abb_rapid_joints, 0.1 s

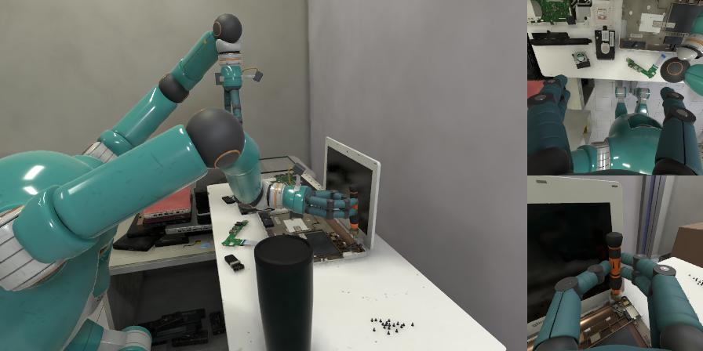R joints 154 35 -123 100 -140 99 41, 699 -100 114, 88 -46 -7, -46 -89 1, 9, tips 0 -13 145, 12 14 146, -12 13 146. L joints 165 68 -83 84 -57 115 -32, 493 178 272, 0 0 -100, 0 -100 0, 126, tips 0 75 145, 12 -74 147, -12 -74 147. Torso joints 204. Camera 392 -761 411, 17 94 -30, 98 -20 -6
T_ROB_R: MoveAbsJ [154.5,34.5,-123.3,100.0,-139.6,99.3,40.7], vmax, fine, tool0;
T_ROB_R: g_MoveTo 9.1;
T_ROB_R: Set_thumb [0.0,-13.0,145.0];
T_ROB_R: Set_index [11.5,13.5,146.1];
T_ROB_R: Set_middle [-11.5,12.8,146.4];
T_ROB_L: MoveAbsJ [164.8,68.1,-83.4,84.5,-56.7,115.3,-31.6], vmax, fine, tool0;
T_ROB_L: g_MoveTo 126.1;
T_ROB_L: Set_thumb [0.0,75.1,145.4];
T_ROB_L: Set_index [11.5,-74.1,146.5];
T_ROB_L: Set_middle [-11.5,-74.1,146.5];
Set_torso [204.4];

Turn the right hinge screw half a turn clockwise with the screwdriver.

T_ROB_R: MoveAbsJ [156.1,41.9,-126.1,110.1,-150.8,92.2,42.1], vmax, fine, tool0;
T_ROB_R: g_MoveTo 0.0;
T_ROB_R: Set_thumb [0.0,11.1,131.9];
T_ROB_R: Set_index [11.5,-5.3,137.2];
T_ROB_R: Set_middle [-11.5,-7.4,136.8];
